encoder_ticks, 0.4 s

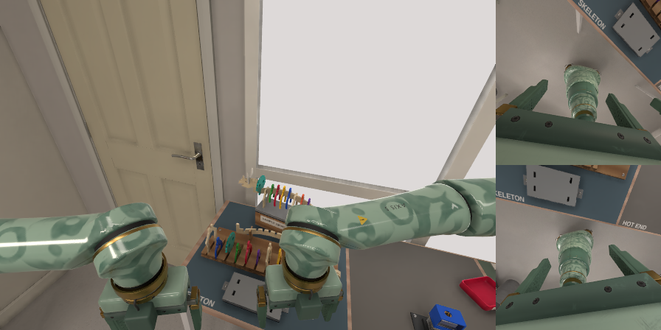R joints 92 36 -101 127 -126 97 -118, 329 -118 230, -1 1 -100, -1 -100 -1, 110. L joints 88 37 -92 127 -130 107 -123, 328 117 251, 0 0 -100, 0 -100 0, 110. Torso joints 452. Base. Head -6 30. Camera 122 -10 675, 86 -9 -50, -10 -99 0
3098,2461,899,3488,613,3150,703,110,3048,2467,1004,3498,568,3271,644,110,452,0,0,2048,1981,2389

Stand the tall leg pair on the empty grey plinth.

3098,2462,899,3489,613,3150,703,110,3048,2466,1004,3498,568,3271,645,110,452,56,79,1983,1981,2389
